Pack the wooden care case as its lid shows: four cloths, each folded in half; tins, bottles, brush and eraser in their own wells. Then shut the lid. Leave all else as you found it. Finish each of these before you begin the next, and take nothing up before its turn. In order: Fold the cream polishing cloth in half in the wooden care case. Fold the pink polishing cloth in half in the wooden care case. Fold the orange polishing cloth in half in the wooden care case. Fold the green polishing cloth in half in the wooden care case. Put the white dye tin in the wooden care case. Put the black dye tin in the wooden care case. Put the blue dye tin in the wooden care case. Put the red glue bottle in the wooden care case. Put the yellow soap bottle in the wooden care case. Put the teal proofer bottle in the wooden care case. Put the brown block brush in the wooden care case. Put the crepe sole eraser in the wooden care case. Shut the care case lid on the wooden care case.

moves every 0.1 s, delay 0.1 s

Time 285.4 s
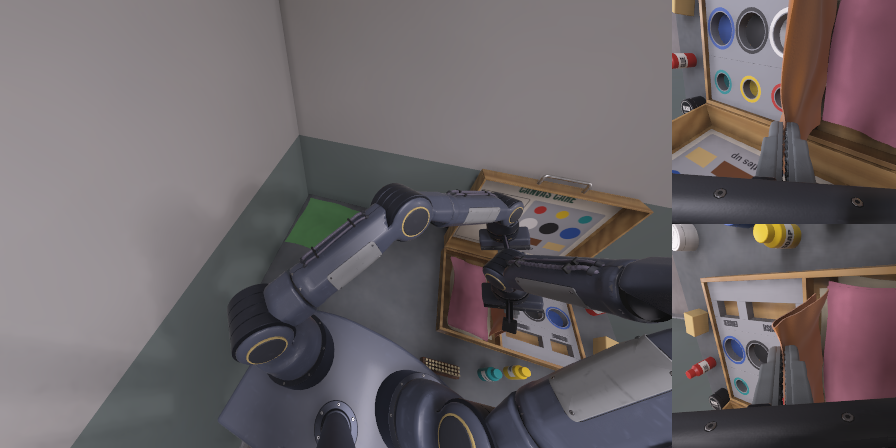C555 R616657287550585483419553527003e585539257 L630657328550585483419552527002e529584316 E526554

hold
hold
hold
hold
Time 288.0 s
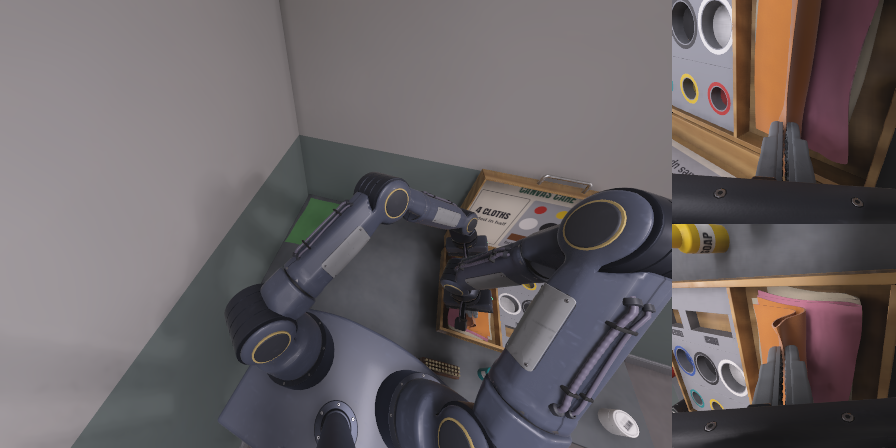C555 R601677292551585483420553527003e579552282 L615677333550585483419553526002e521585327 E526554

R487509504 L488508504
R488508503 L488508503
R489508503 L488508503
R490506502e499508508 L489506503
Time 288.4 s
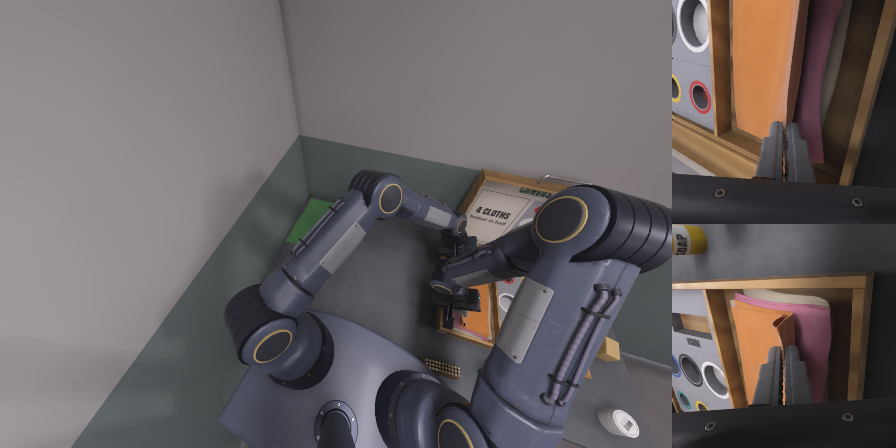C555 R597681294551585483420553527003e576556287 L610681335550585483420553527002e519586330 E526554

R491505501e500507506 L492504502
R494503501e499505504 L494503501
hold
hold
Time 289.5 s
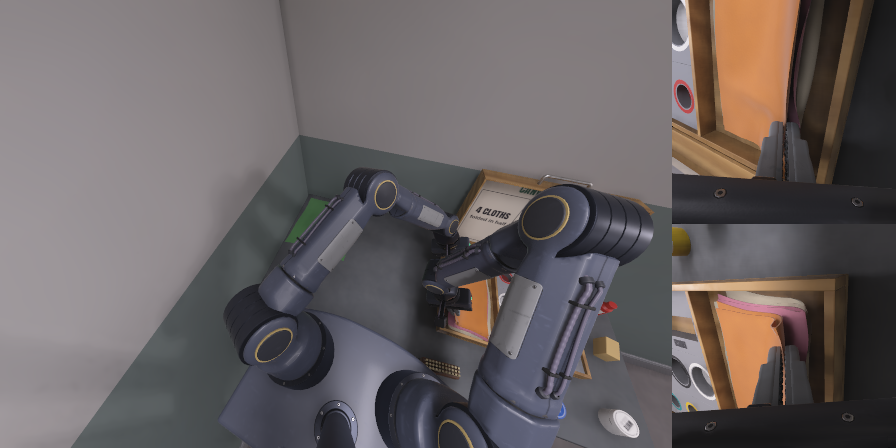C555 R593684295550585483420553527003e575558290 L607684336550585483419553527002e517586332 E526554

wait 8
R498498500499500500516 L499499500501499500516
R497498500 L498498500
hold
R498499499
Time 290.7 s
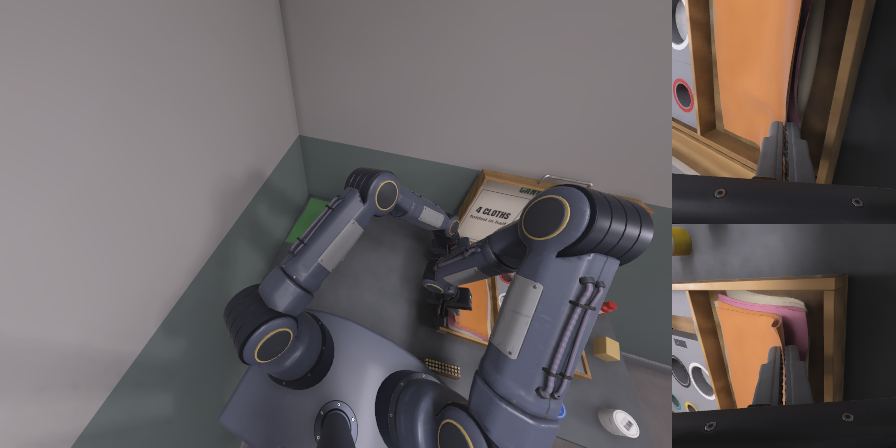C555 R593684295550585483420553526003e575558289 L607684336550585484419553526002e517585331 E526554

R498498500 L498499500
R497497500 L497497500
R496496501 L496495500
R494494501 L495493501
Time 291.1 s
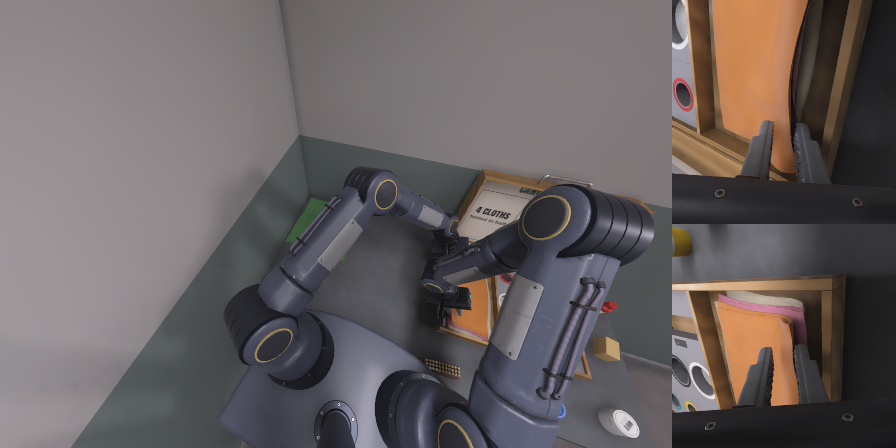C555 R592683295550585483420553526019e575558289 L606683336550585484419553526018e516585331 E526554

R493492502 L493492502
R491489502 L491490502
R490487502500500501500 L489487502
R488486503501500502500 L488485503500500501500
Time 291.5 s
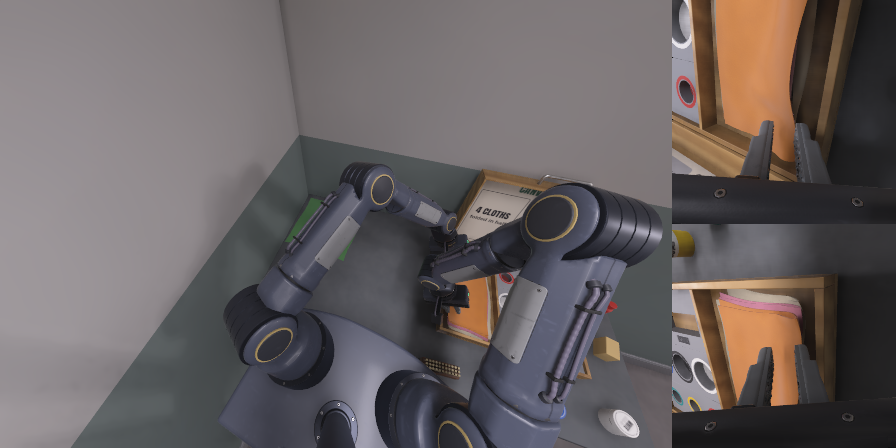C555 R590680296550585483420553526019e574556288 L603680337550585484419553526018e514582332 E526554

R487483503501500503500 L486483503501500503500
R485481504501500504500 L484481503501500504500
R485479504502500505500 L485478503502500505500
R485477504503500506511 L485477504502500507511
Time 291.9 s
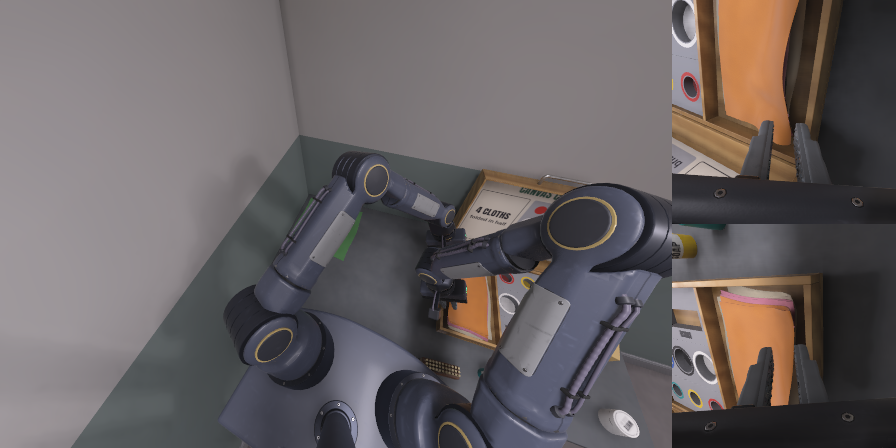C555 R584673298547587484417549527019e575550282 L598673339548587485418550527018e510575331 E526554

R485474504503500509500 L486474504503500510500e499480485
R485472504504500513523 L485471505504500513523e502480482
R486472504505500514500 L485471505505500514500
R487473504505500514508 L486472504505500515526
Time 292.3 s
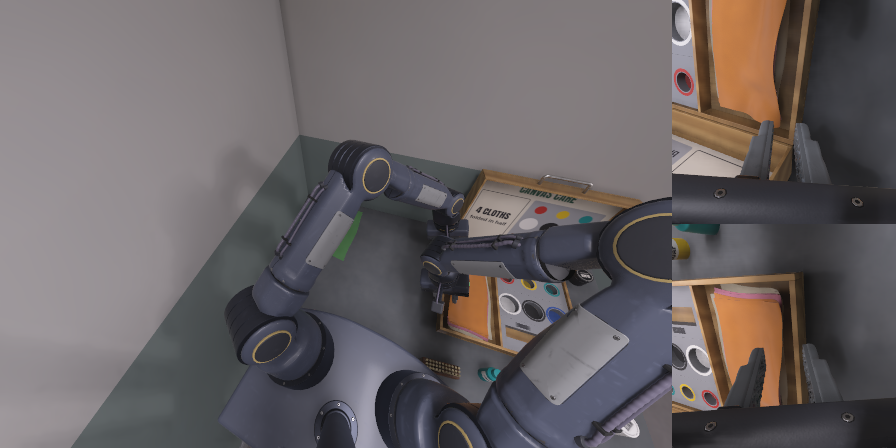C555 R578663300535593488412537529040e579543269 L592663341536593488412537528022e509566325 E526554

R489478504504500512500 L489477503505500513500
R492483503503500509500 L492483502503500509500
R495490501501500506500 L495491501502500505500
hold
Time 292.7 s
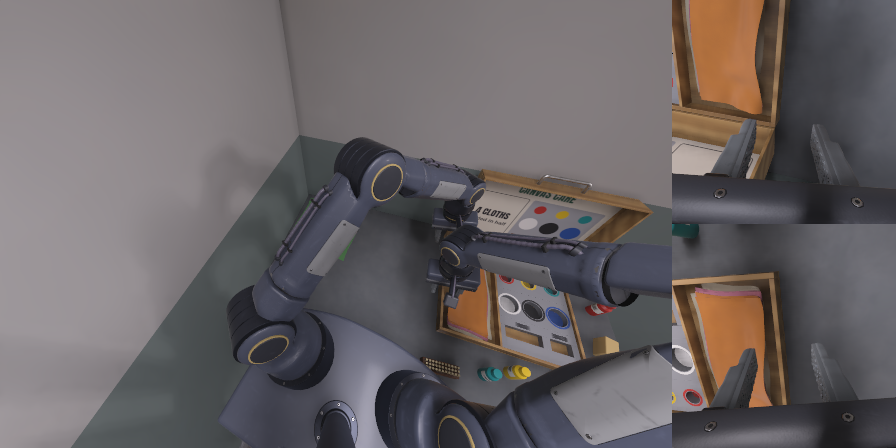C555 R574654302518598494407519530048e584539256 L587654343519598494407519530048e512561318 E526554

hold
R499500500 L499499500
hold
hold
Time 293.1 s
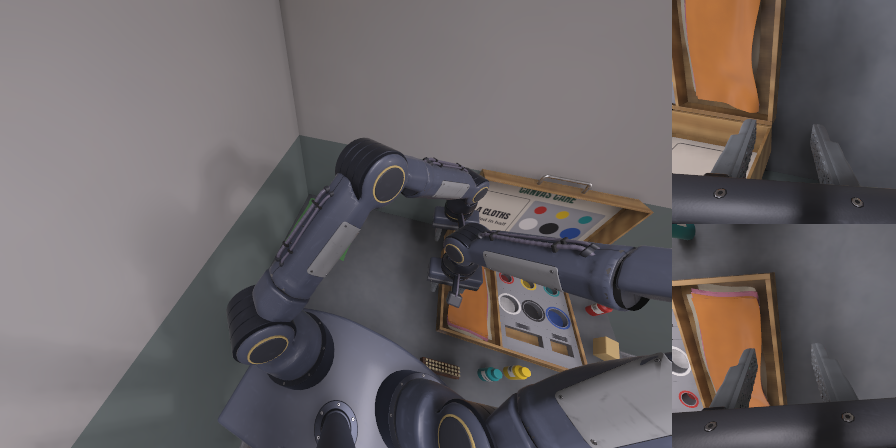C555 R574653302516598494406517530048e585538255 L587653343517598495406518530048e512561318 E526554

R494499502 L495499502500500501500
R488499505501501501500 L489499505
R482499510501501502500 L482499510501501502500
R477499513502500503500 L476498513501501503500
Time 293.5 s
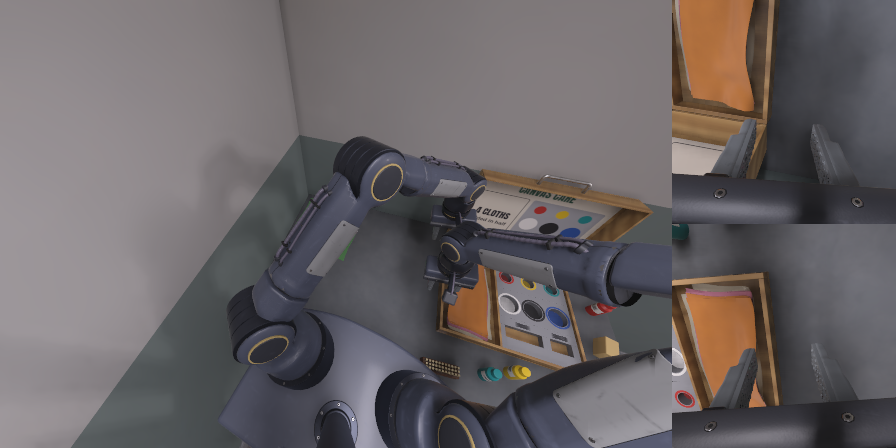C555 R571653303515599494406516531048e584539256 L584653344516599495406517530048e511560318 E526554

R471499516502500504500 L471498516501500504500
R466499519502500504500 L466498520501500505500
R462499522502500504500 L463499522501501505500
R460499523502501504500 L461499524502501505500
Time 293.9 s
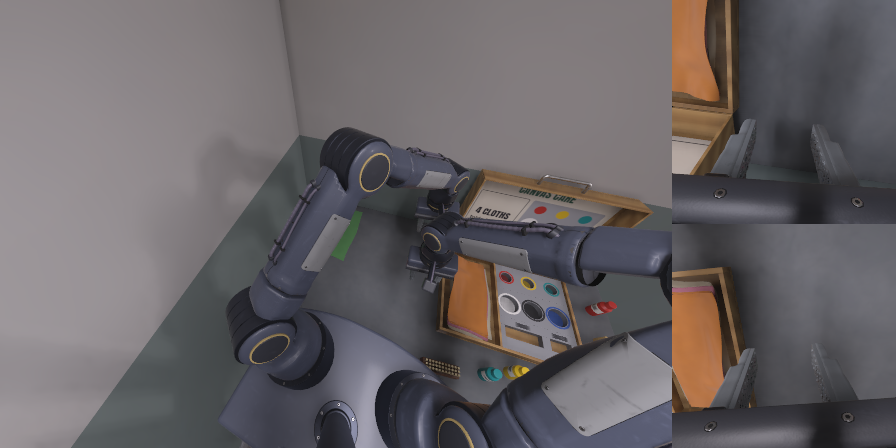C555 R559653311510599497406511531048e581540262 L572653352510599497406510531048e506558320 E526554

R458499524502501504500 L460499525502501504500
R459500524501500503500 L461499524501501503500
R460501525501500502500e485513527 L461501525
R459502526501501502500 L460502527501500502500
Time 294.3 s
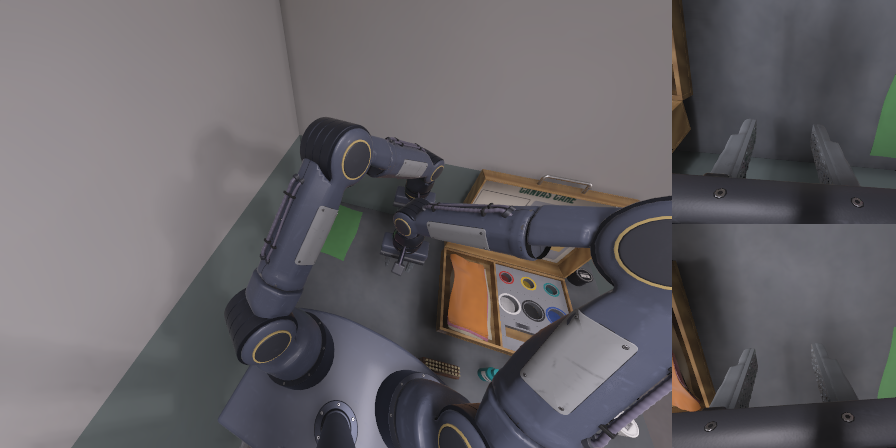C555 R542653321505600498405506532048e575543272 L556652362505600498406505533048e499555323 E526554

R459503528501501502500 L459503528501500502500
R459505529501501502500 L460505528501501502500
R459507530501501502500 L460507530
R460508530 L461508530500501502500
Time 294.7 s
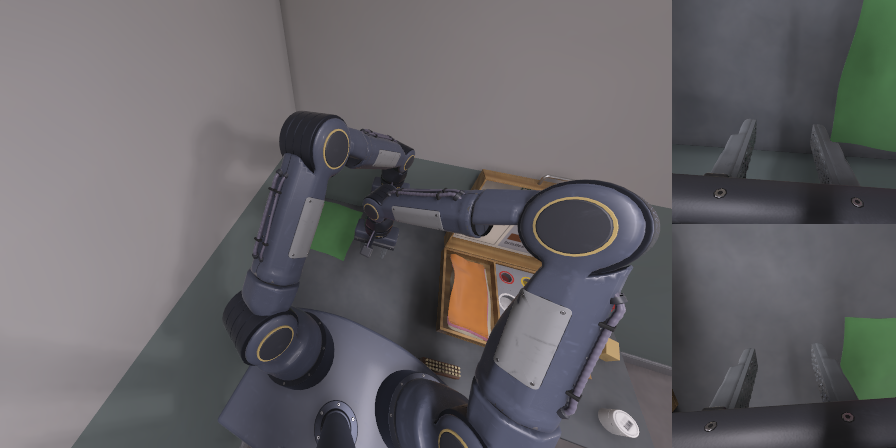C555 R525655333503600499406503534048e566550284 L540654374502600499406503534048e490555328 E526554

R461509530501501501500 L462508529
R462510529501501501500 L463510527501501501500
R464511526 L465510526501501501500
R466512524501500501500 L467511524
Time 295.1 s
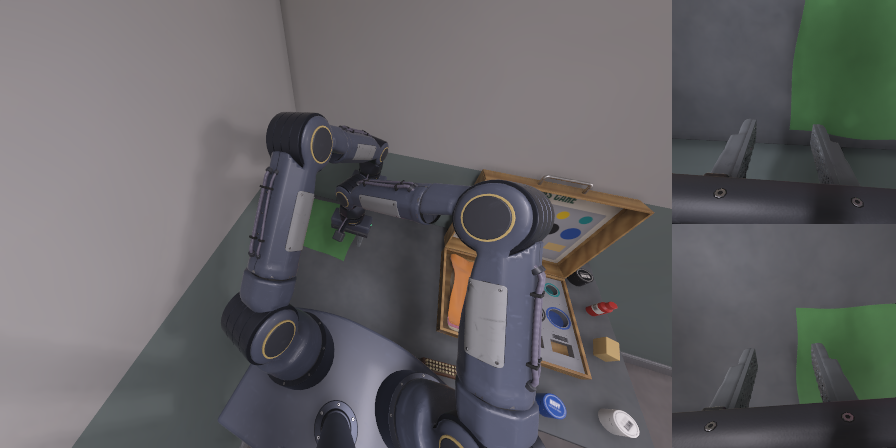C555 R509659345502600499406502535048e554559294 L524659386501600499406501535048e483558333 E526554

R468512522501501501500 L469512521
R471512520 L471512519
R473514517501500501500 L473513516501501501500
R475516514 L476515514
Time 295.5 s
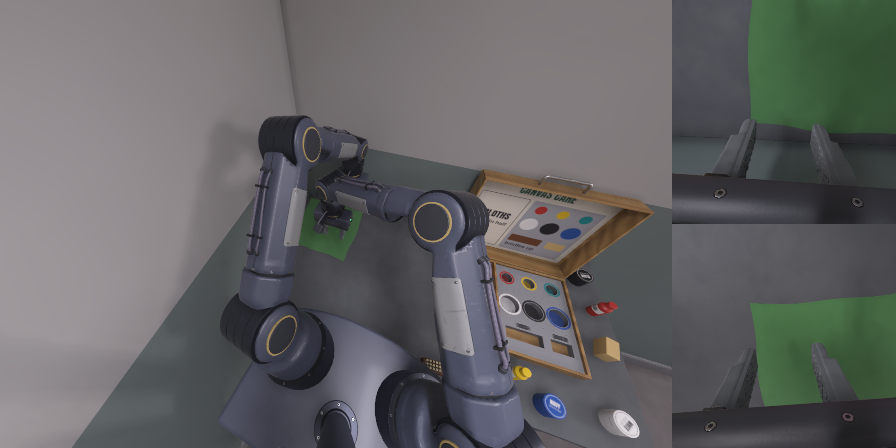C555 R496664355501600500407501536048e542570300 L511664396500600499406500535048e478562338 E526554

R478518513 L479518512
R479520512 L479520511
R482521510 L482521510
R485521507501501500500 L485521508
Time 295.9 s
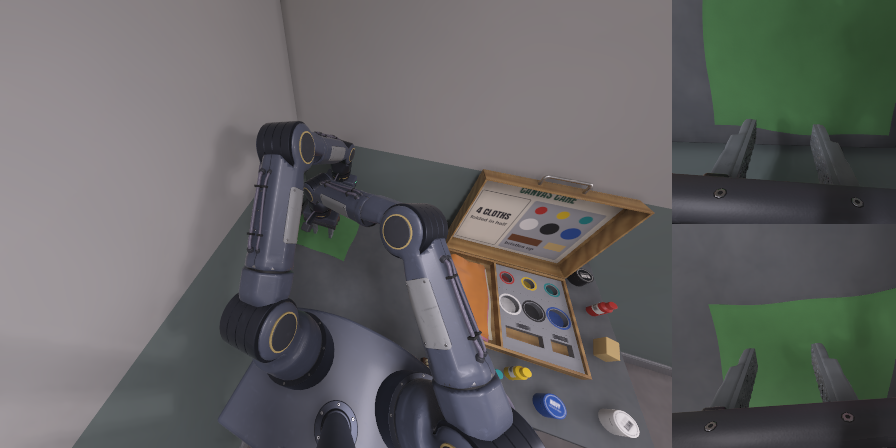C555 R486672360501600500407501535048e533582304 L502672401500600500407500536048e475567342 E526554

R489519506 L489519506
R491516505 L491515504
R494512503 L494511502
R496509501 L495508501
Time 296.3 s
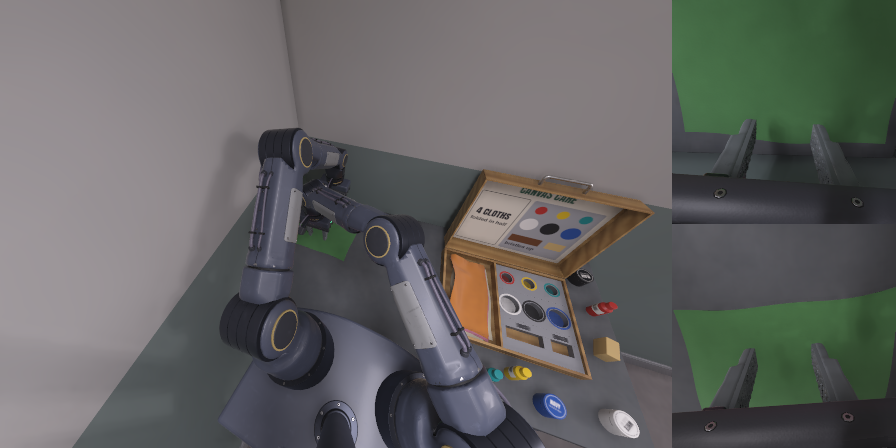C555 R481680363501600500407501536048e527592305 L497680404500600500407500536048e473573346 E526554

L498504500
hold
hold
hold
hold
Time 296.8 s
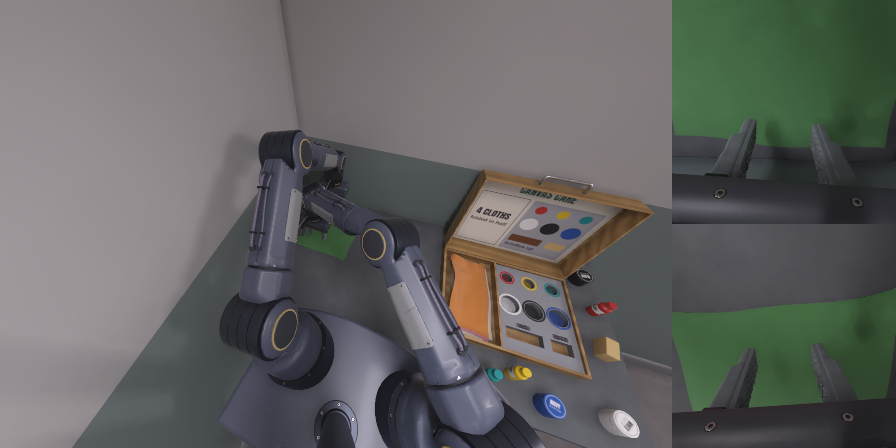C555 R481682364501600500407501536048e525595305 L496682404499600500407500536048e473574347 E526554

hold
L502498498
R501499498
hold
L500499499
hold
R501500499
R501503498 L500503498
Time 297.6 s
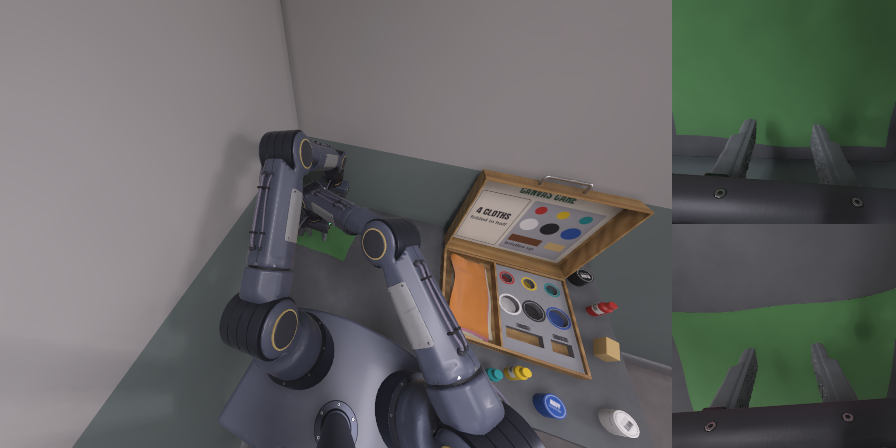C555 R481682364501600501407500536048e526595305 L496682404499600500407500536048e473574347 E526554

R500507498 L500507498
R500510498 L500510498
R500511498500500501500 L501512499500500499500
R500512498 L500513499
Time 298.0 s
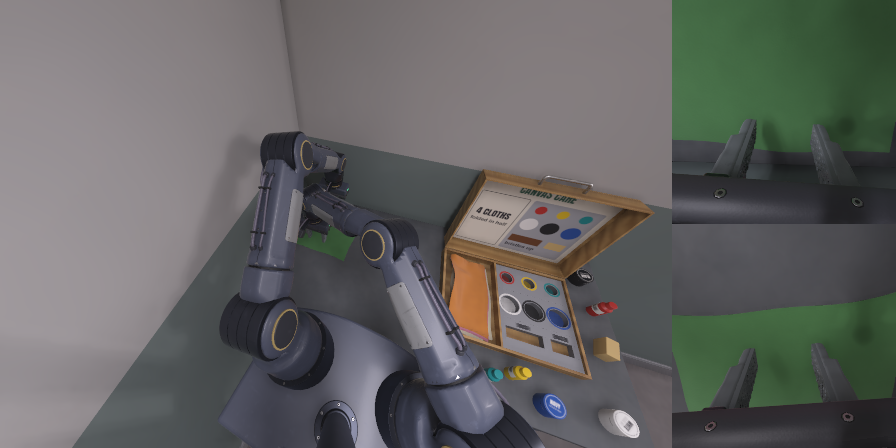C555 R481685363501600500407501536048e525596306 L496684404499600500407500536048e473576347 E526554

R500513497 L500513498
R500511497 L500511498
R500508498500500500500 L501509498
R500504499
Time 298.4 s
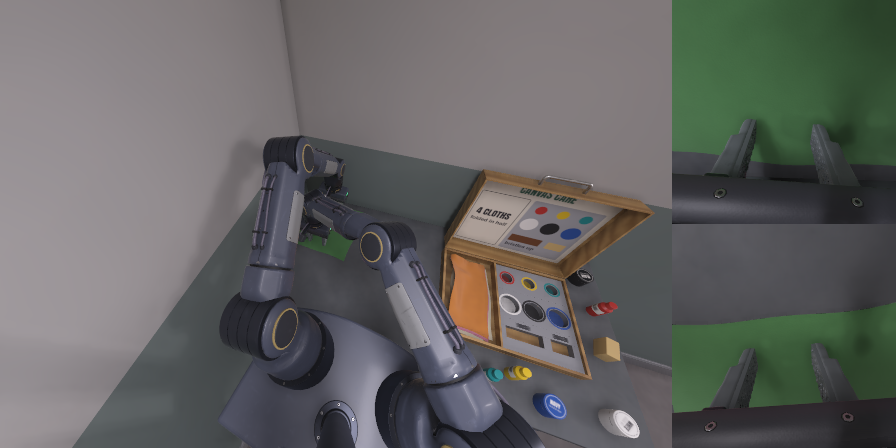C555 R481690363500600500407500536048e525599306 L496690404500600500407500536048e473580349 E526554

hold
hold
L500499499
hold
R500501498 L500501499
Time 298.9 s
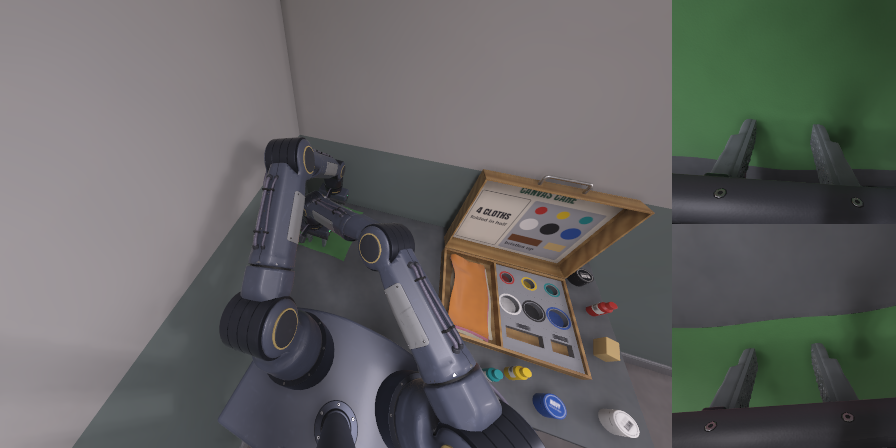C555 R480691363500600500407500536048e525600306 L496691404500600500407500536048e474580349 E526554

R500502498 L500502498
R501503499 L500502498
R501502499 L501502499
R501502499 L501502499
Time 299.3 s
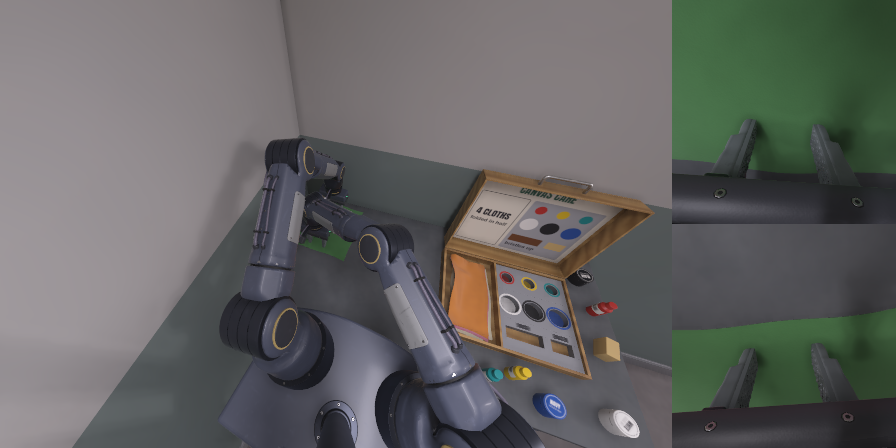C555 R480692363500600500407500536048e524601306 L496693404500600500407500536048e474581350 E526554

R501503499 L501503499
hold
R501503499500500500492 L501503499500499500492
hold
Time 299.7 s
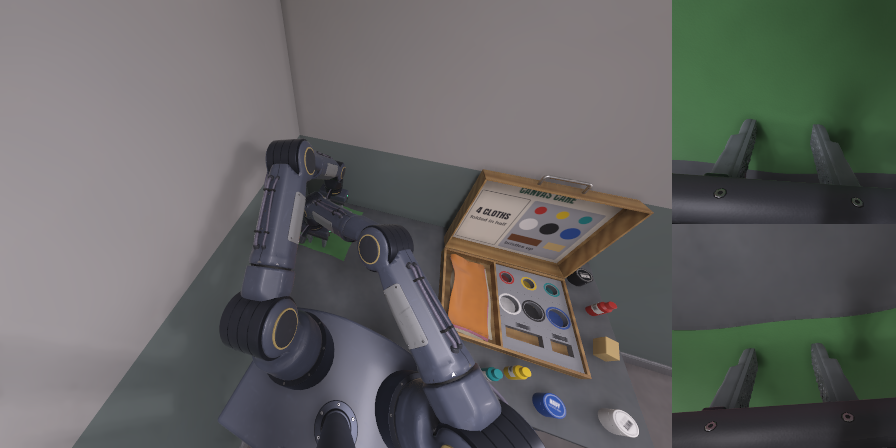C555 R480693363500600500407500536048e524602307 L496693404500600500407500536048e474582350 E526554

L501502499
R501502499
hold
hold
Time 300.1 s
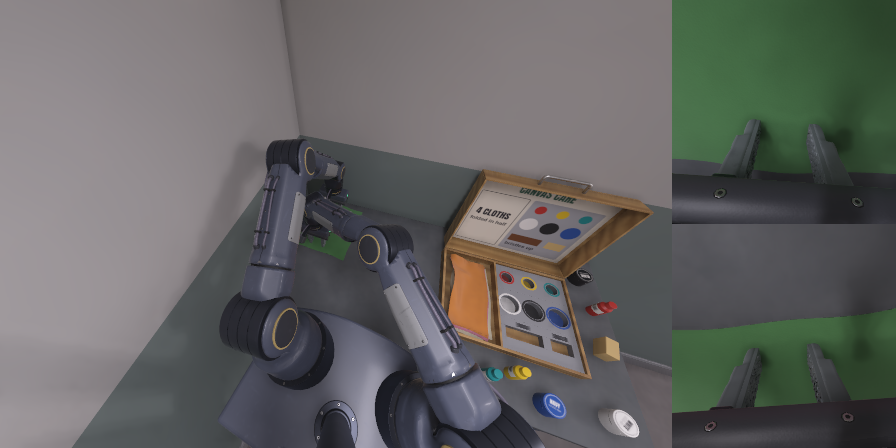C555 R480693363500600500407500536041e524602307 L496693404500600500406500535041e474582350 E526554

R501502499500500500494 L500502499500500500494
hold
R501502498500500500493 L500502499500500500493
hold
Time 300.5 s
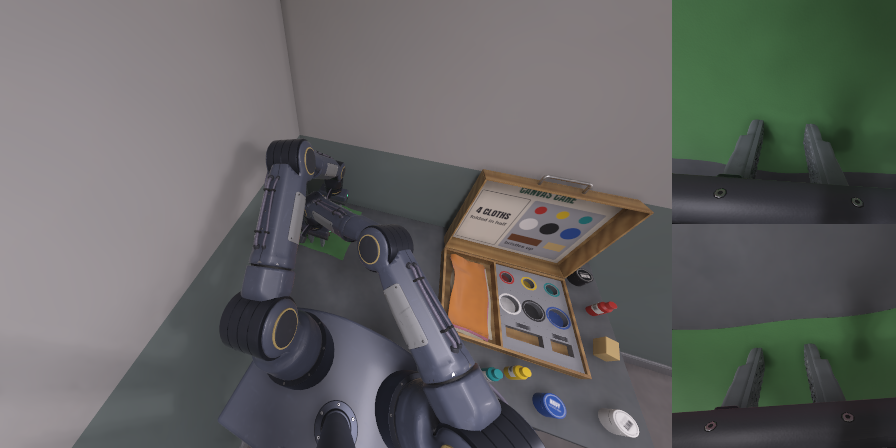C555 R480692363500600500407500536030e524602307 L496693404500600500406500535030e474582350 E526554

R500502498500500500493 L501502498500501500493
hold
R500502498500500500494 L501502498500500500493
hold
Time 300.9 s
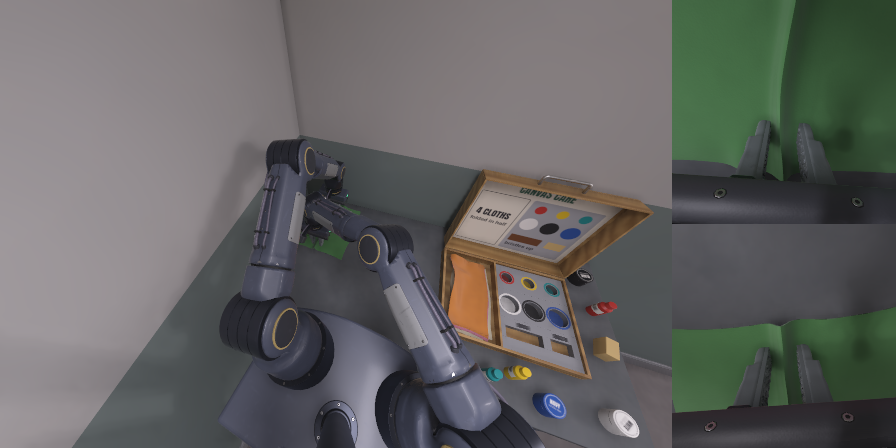C555 R480692363500600500407500536018e524602307 L496693404500600500407500536018e474581350 E526554

R501502498500500500493 L500502498500500500493
hold
R501503498500500500494 L500502498500500500495
R500502498500500500494 L500502498500500500495
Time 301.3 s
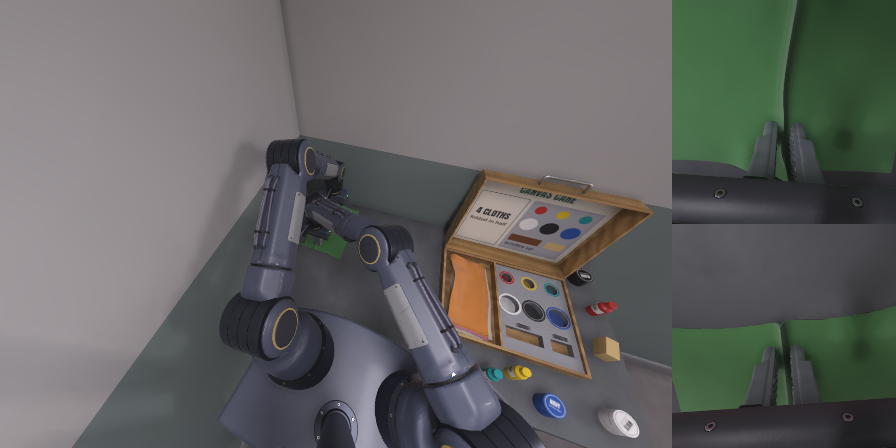C555 R480693363500600500407500536004e524602307 L496693404500600500406500535005e474581350 E526554

hold
hold
R500503498
hold
R501502498
hold
hold
hold
R500503498
hold
R500502498 L499503499
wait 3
R500503498 L500502499
hold
hold
R500502498
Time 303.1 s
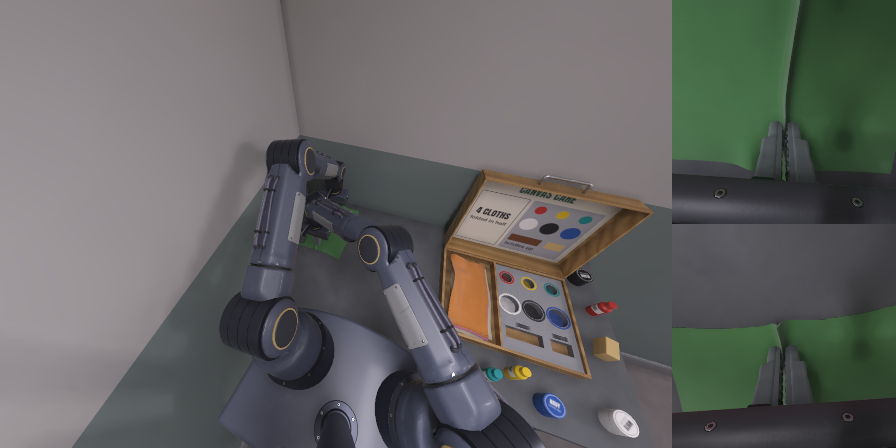C555 R480693363500600500407500536003e524602307 L497693404500600500406500535003e474582350 E526554

hold
hold
hold
R500503498
hold
R500502498
hold
hold
hold
R500503498
hold
hold
R500502498
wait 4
R500503498
hold
hold
R500502498
hold
hold
hold
R500503498
hold
R500502498
hold
hold
hold
R500503498
hold
hold
hold
R500499498 L499499499
R500496498 L499496499
R500491498 L500491498500501500495
R501485498 L501485498
R501481498 L501480498
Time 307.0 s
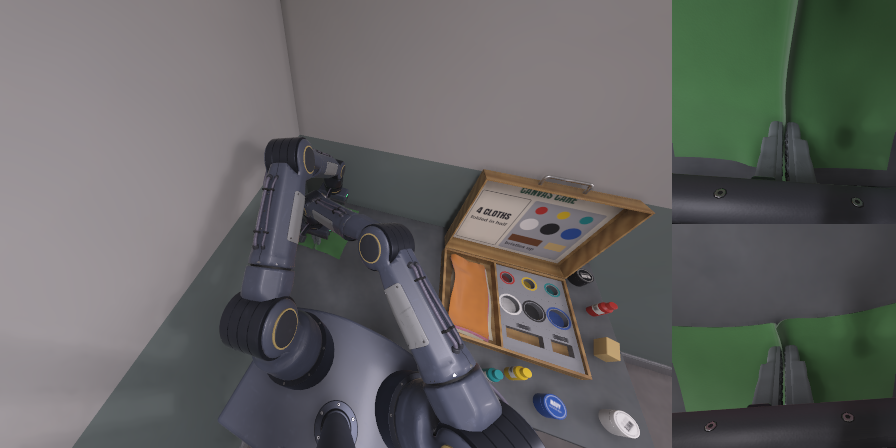C555 R480690363500600500407500536003e525600306 L496690404500600500407500536003e474580349 E526554

R500479498 L500479498
R500476498 L500476498501501500500
R500474497 L500474497
R501473496 L501472497
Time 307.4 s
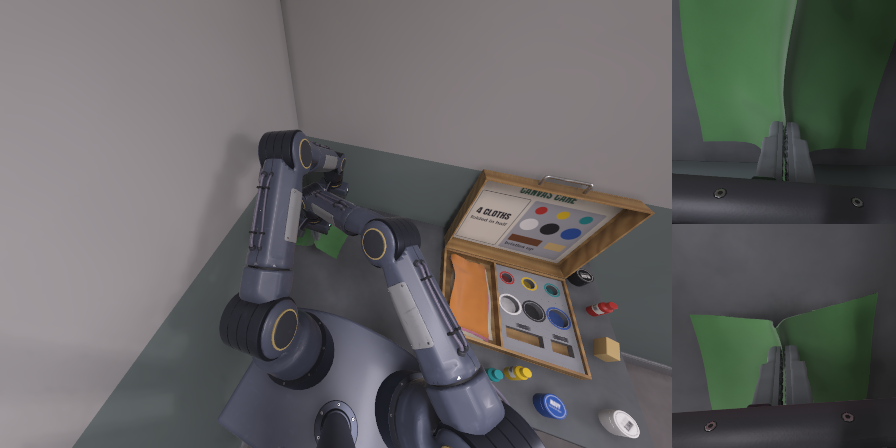C555 R480681363500600500407500536003e526594305 L496681403500600500407500537002e473574347 E526554

R503472495 L502472495
R506470492 L505470492
R509469489 L509469489
R512471487 L512471487
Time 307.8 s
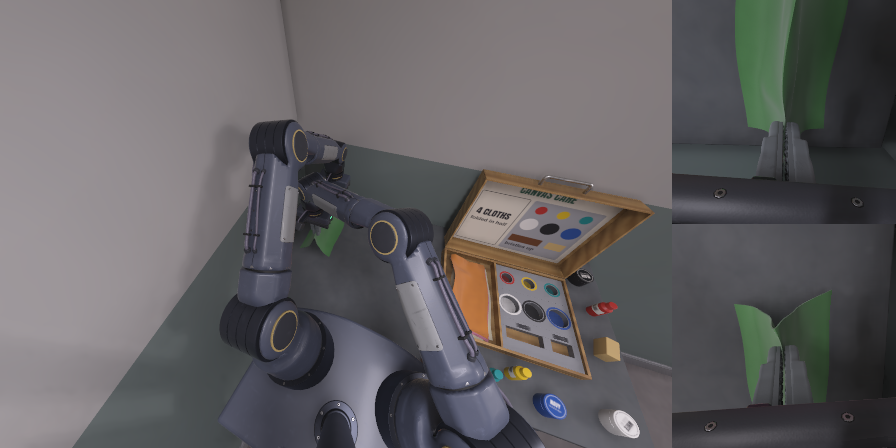C555 R482669360500600500407500536003e528585303 L498669401500600501407500537002e471567342 E526554

R514475486500501499500 L513475486
R517479485 L516479485
R519484484 L519483484
R523487482 L523487482499500499500
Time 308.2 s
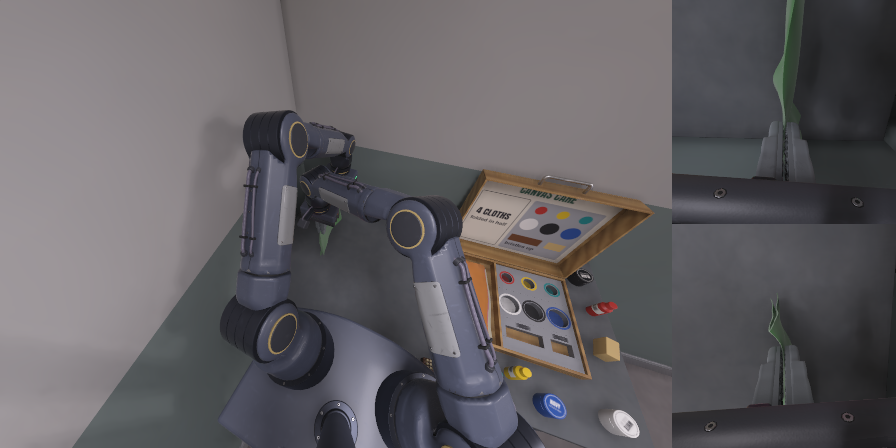C555 R488660355500600500407500537003e534573300 L504660396500600501407500537002e473559337 E526554

R527489480499499499500e525478491 L526489480
R532490477e528478489 L531490478499499499500
R536491475499499498500e528477486 L535491476499499498500
R540492473499499498500e528476484 L539492473499499498500
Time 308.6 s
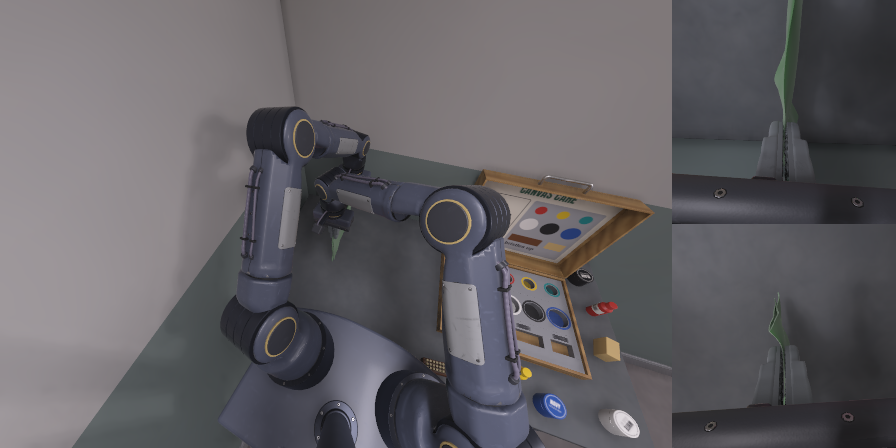C555 R499656347501600499407501536003e544563296 L515656388501600499407502536002e476555333 E526554

R541492473499499498500e528477483 L540492473500499497500
R543493472499499497500e528479481 L542494472499499497500
R545494471499499497500 L543494472499499497500
R544495471499499497500 L543494472499499497500
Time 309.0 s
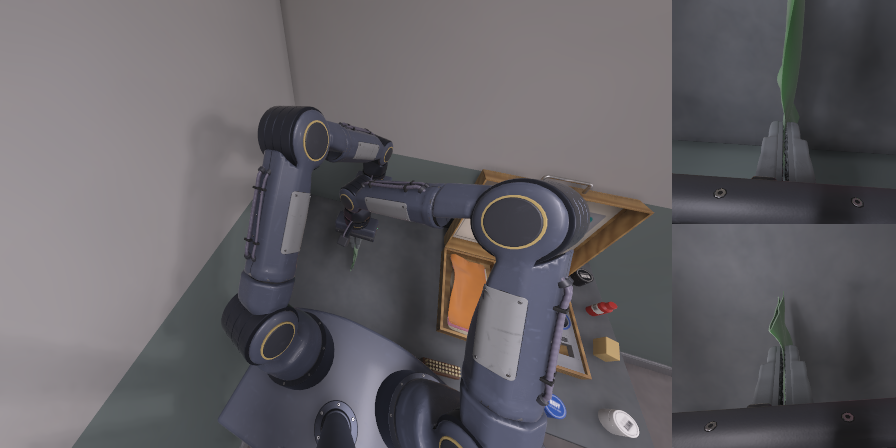C555 R517653336505600499406505535003e556553288 L532653377505600498406506535002e482553329 E526554

R543495472498499496500 L542494473499499497500
R541495474498499496500 L540496474499499496500
R540496475498500496500 L539497475499500496500
R540496475498500495500 L539496475499500495500
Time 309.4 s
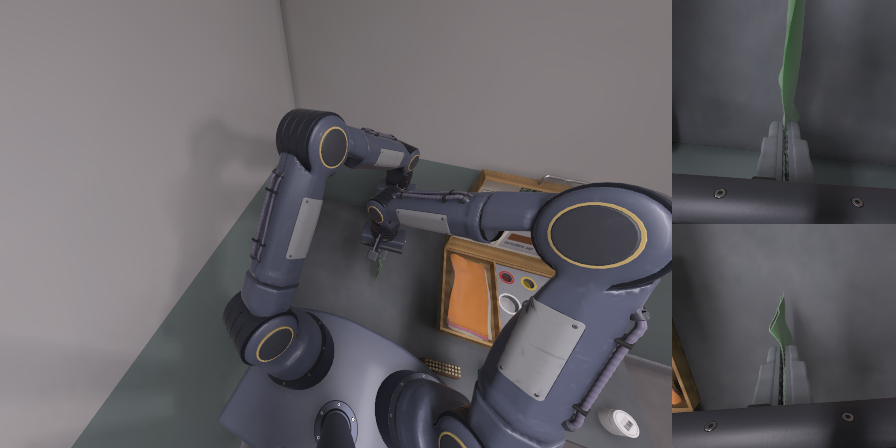C555 R534651325510599497406510533003e565546279 L549651366510599497406510533002e490553326 E526554

R540497475498499495500 L538496476498499495500
R539497475498499494500 L538497475497499494500
R540497475497500493500 L540497475497500493500
R540497476497500492500 L539497476498500492500
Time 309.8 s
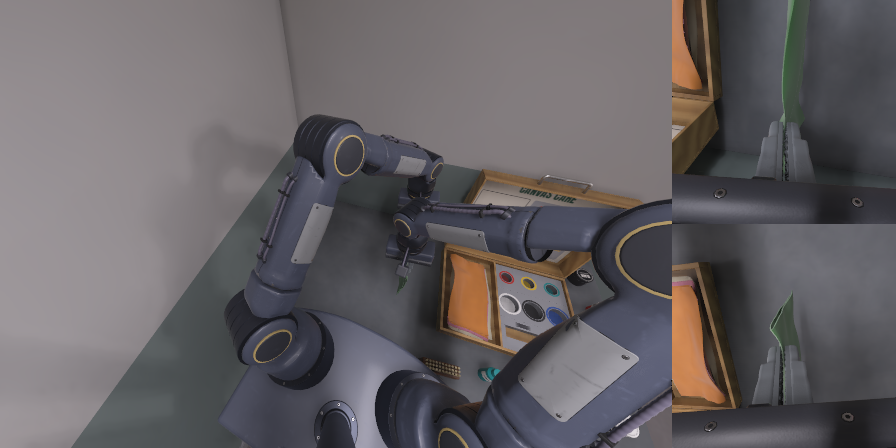C555 R551650315517598495407518532003e572541270 L565650356517598494407518532002e496554324 E526554

R541497475497500492500 L540496475498499492500
R539497475497499492500 L538497475498499492500
R538497477497499493500 L538498477497500492500
R536498479498500493500 L536498479497500493500
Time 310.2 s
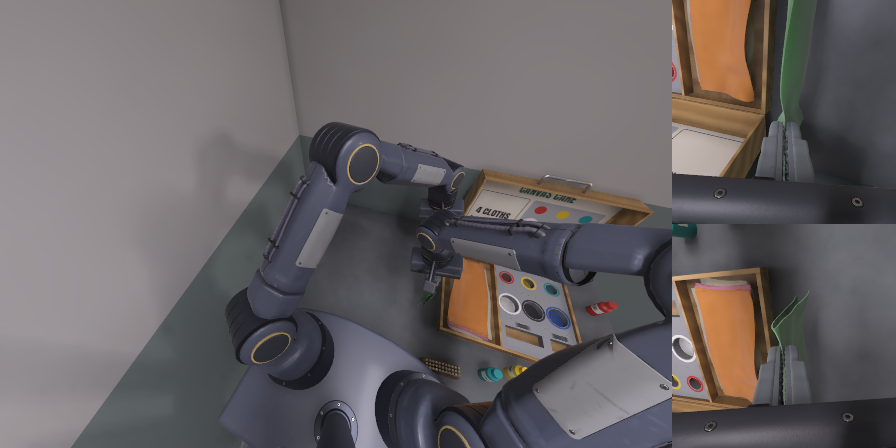C555 R568649305528596491409529530003e575538262 L582649347528596491409529531002e502556322 E526554

R536499479498500493500 L535498480498500494500
R535499480498500494500 L534499480498500494500
R537499482498500494500e511500488 L536500482498499494500
R537500485498500494500 L537500484498499494500
